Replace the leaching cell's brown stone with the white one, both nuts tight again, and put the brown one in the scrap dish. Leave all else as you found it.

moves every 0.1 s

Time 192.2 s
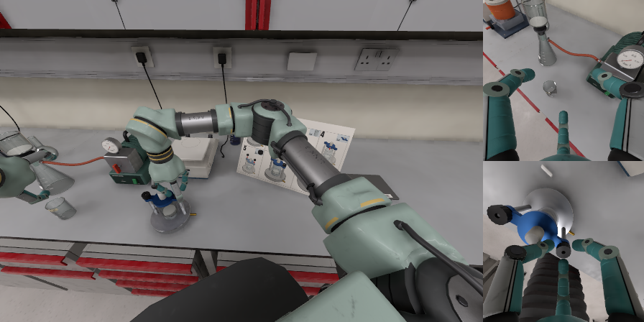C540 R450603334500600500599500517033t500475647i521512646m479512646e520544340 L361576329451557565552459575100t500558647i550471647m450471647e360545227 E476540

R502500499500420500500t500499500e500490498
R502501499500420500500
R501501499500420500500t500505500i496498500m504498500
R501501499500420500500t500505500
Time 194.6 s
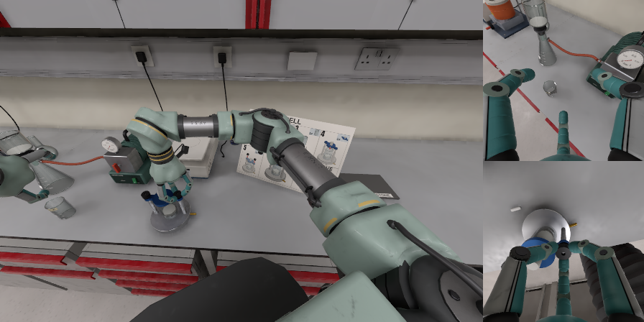C540 R450603334500600500557500418020t500482646i516509646m485509645e520550340 L361575329451557566552459575100t500558647i550471647m450471647e360545227 E476540

R502498499500572500500t500508497i489495495m510493495
R502497500500530500500t500503499i496498498m504497498e497508499
R502496499500483500500t500499500i501500500m499500500
R502495500501444500500t500498500i502501500m498501500
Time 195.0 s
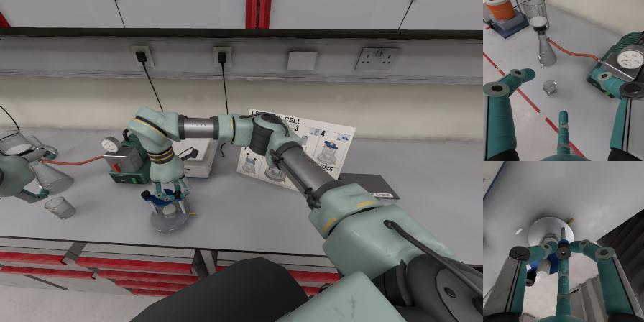C540 R450603334500600500532500405023t500480646i517510646m483510646e520553340 L361575329451557566552459575100t500558647i550471647m450471647e360544227 E476540

R502495500501427500500t500497500i503501500m498502500
R502496499500421500500t500496500i503502500m498502500
R501497499500420500500e500485499
R501498499500420500500i502501500m498501500
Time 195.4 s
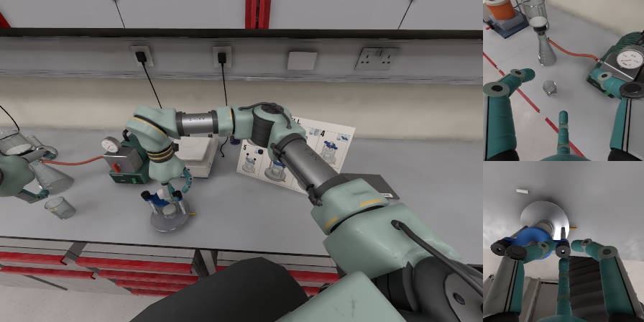C540 R450602334500600500593500463030t500476646i520511646m481512646e520546340 L361575329451557566552459575100t500558647i550471647m450471647e360545227 E476540

R501499499500420500500t500498500i502501500m498501500
R502500499500420500500i502501500m497501500
R502500499500420500500
R502500499500420500500
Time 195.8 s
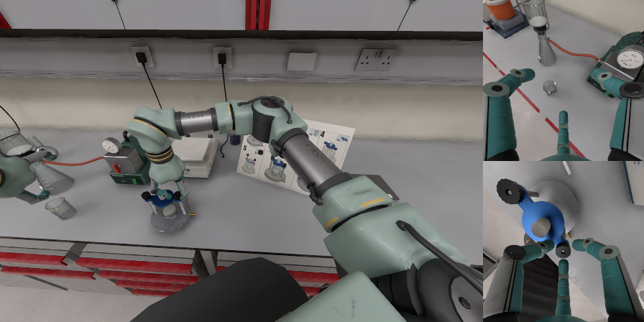C540 R450603334500600500587500549034t500475646i522512646m478513646e520542340 L361576329451557565552459575100t500558647i550471647m450471647e360545227 E476540

R502501499500420500500t500503500i497499500m503498500
R501501499500420500500t500504500e499494498
R501501499500424500500
R501500500500445500500t500504500i497498500m504498500
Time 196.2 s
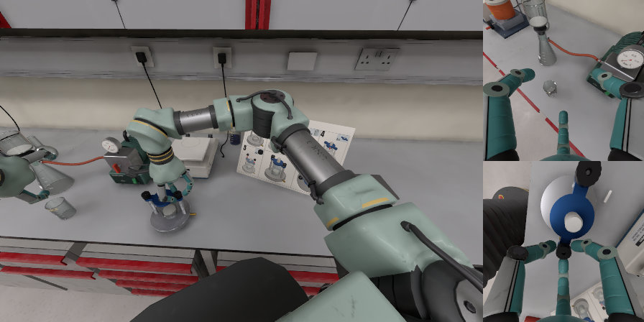C540 R450603334500600500519500598027t500479646i519511646m481511646e520538339 L361575329451557566552459575100t500558647i550471647m450471647e360545227 E476540

R502499500500473500500i497498500
R502499500500513500500t500501499i498499499m502499499
R502499499500545500500t500505498i493496497m507496497
R502499499500567501500t500509496i489493494m511493494
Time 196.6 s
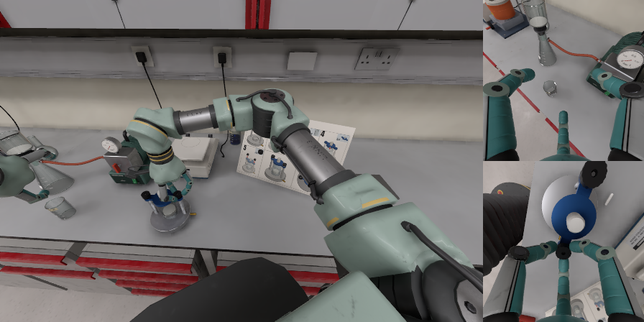C540 R450603334500600500531500595022t500481646i517509645m484510646e520538339 L361575329451557566552459575100t500558647i550471647m450471647e360545227 E476540

R501499499500576501500t500510496i488493494m511492494
R501499499500579501500t500511495i487494493m512491493
R501499499500580500500i486494493
R501499499500580500500e497518501
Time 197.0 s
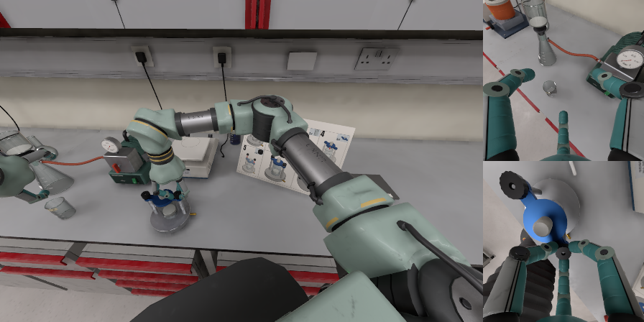C540 R450604334500600500593500537020t500482645i516508645m485510645e520541340 L361575329451557566552459575100t500558647i550471647m450471647e360545227 E476540

R501498499500580500500
R502499500500581501500m512491493
R502498500500581501500
R502499500500581500500
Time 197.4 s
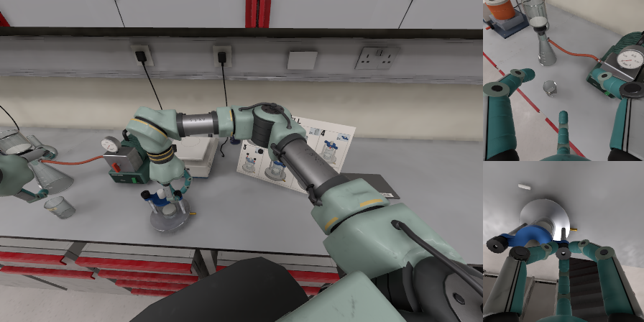C540 R450603334500600500587500450020t500482645i516508645m485510645e520546340 L361574329451557566552459575100t500558647i550471647m450471647e360544227 E476540

R502498500500580500500e496521500
R502498499500580500500
R502498499500572500500t500508497i490496495m509492495
R502497499500531500500t500503499i496498499m503497499
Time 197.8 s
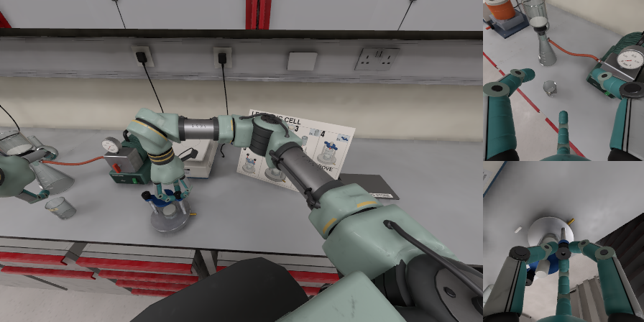C540 R450604334500600500520500402020t500482645i516509645m485510645e520554340 L361575329451557566552459575100t500558647i550471647m450471647e360545227 E476540

R502495500500482500500t500499500i501500500m499500500
R502494500500444500500t500498500i502501500m498501500
R501495500500427500500t500497499i503501499m498502499
R501498499500422500500t500497500i503501500
